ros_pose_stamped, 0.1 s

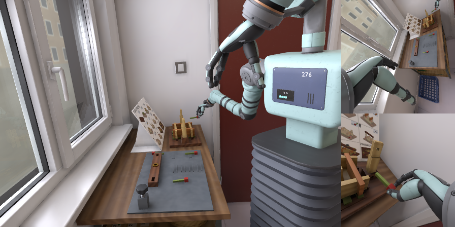R -24 -779 116, 30 -8 -95, 0 -100 9, 0, tips 25 30 104, 20 54 105, 5 24 78. L 478 138 494, 0 0 -100, -34 94 0, 81, tips 13 10 103, 18 -89 104, 3 -90 105. Base. Camera 772 461 557, -40 -88 -27, -90 43 -8
right_pose: {position: {x: -0.0241, y: -0.7787, z: 0.1164}, orientation: {x: 0.987, y: 0.009, z: 0.152, w: 0.042}}
right_gripper: {position: 0.0000}
right_thumb: {thumb_x: 0.0251, thumb_y: 0.0302, thumb_z: 0.1037}
right_index: {index_x: 0.0199, index_y: 0.0537, index_z: 0.1047}
right_middle: {middle_x: 0.0047, middle_y: 0.0237, middle_z: 0.0781}
left_pose: {position: {x: 0.4781, y: 0.1385, z: 0.4945}, orientation: {x: 0.173, y: -0.985, z: -0.001, w: 0.000}}
left_gripper: {position: 0.0806}
left_thumb: {thumb_x: 0.0127, thumb_y: 0.0103, thumb_z: 0.1033}
left_index: {index_x: 0.0178, index_y: -0.0890, index_z: 0.1043}
left_middle: {middle_x: 0.0034, middle_y: -0.0895, middle_z: 0.1052}
base: {forward: 0.0000, left: 0.0000, turn_left: 0.000}

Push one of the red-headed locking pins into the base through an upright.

right_pose: {position: {x: -0.0126, y: -0.7938, z: 0.0724}, orientation: {x: 0.986, y: -0.046, z: 0.147, w: 0.056}}
right_thumb: {thumb_x: 0.0238, thumb_y: 0.0379, thumb_z: 0.1018}
right_index: {index_x: 0.0189, index_y: 0.0459, index_z: 0.1024}
right_middle: {middle_x: 0.0047, middle_y: 0.0234, middle_z: 0.0787}
left_pose: {position: {x: 0.4790, y: 0.1383, z: 0.4941}, orientation: {x: 0.173, y: -0.985, z: -0.001, w: 0.001}}
